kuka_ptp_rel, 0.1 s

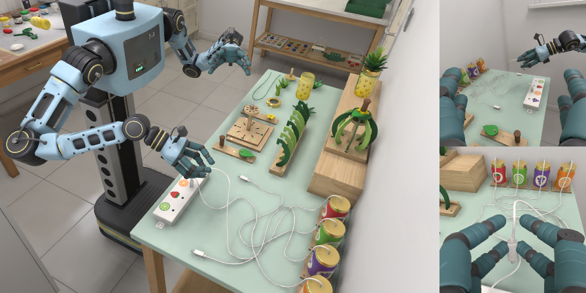R joints -13 59 6 135 -147 48 -57, 514 -275 175, 87 19 -45, 20 -98 -3, 14, tips 18 -15 131, 19 16 131, -19 10 131, -19 -11 131. L joints 2 27 8 138 -87 65 -126, 407 94 299, 38 -92 -7, -93 -37 -6, 112, tips 19 66 131, 19 -66 131, -19 -66 131, -19 66 131. Torso joints 680. Base. Camera 783 -818 794, -29 69 -66, 89 44 7

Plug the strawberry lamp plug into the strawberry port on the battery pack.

R: PTP_REL {A1 -6.26, A2 -5.28, A3 1.83, A4 0.08, A5 -2.22, A6 -8.47, A7 -3.93}
R: GRIP(14.7)
L: PTP_REL {A1 -0.15, A2 -0.05, A3 -0.01, A4 -0.03, A5 0.00, A6 -0.02, A7 -0.19}
SET_torso({t1 0.8})
